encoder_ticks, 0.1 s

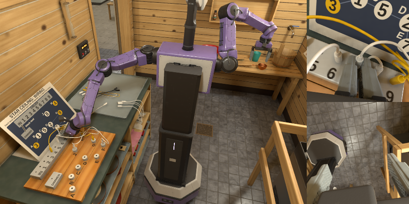R joints 156 -15 -54 116 52 -77 -43, 349 -474 360, 0 0 -100, 0 -100 0, 94. L joints 104 119 -72 65 -63 74 -127, -419 648 84, -18 72 -67, 97 24 0, 10. Torso joints 837. Base. Camera -1125 -88 1023, 76 19 -62, 25 -97 1
3826,1878,1429,3366,2644,1177,1556,94,3227,3402,1225,2787,1331,2892,599,10,837,0,0,2048

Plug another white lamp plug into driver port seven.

3830,1873,1429,3370,2644,1175,1557,94,3238,3412,1226,2763,1320,2867,617,0,837,0,0,2048
